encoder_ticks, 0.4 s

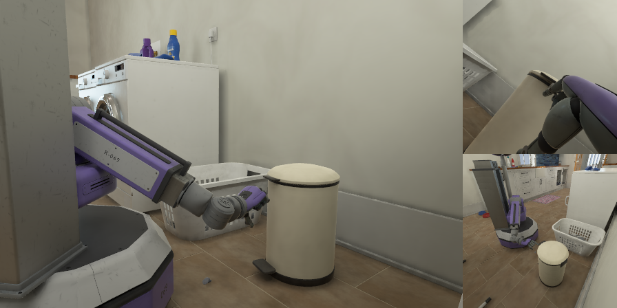R joints 92 61 23 99 -66 -120, 238 -529 271, 67 -35 -65, 58 -30 76, 65, tips 15 -10 122, 16 103 119, 6 37 87, -9 31 79, -18 32 71. Torso joints 61. Camera -727 -575 582, 98 13 -14, 14 -99 1
3098,2742,23,3177,1293,681,65,15,-10,122,16,103,119,6,37,87,-9,31,79,-18,32,71,61

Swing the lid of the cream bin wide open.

3095,2734,24,3196,1294,667,65,15,-10,122,16,103,119,7,37,87,-9,31,78,-18,32,71,61
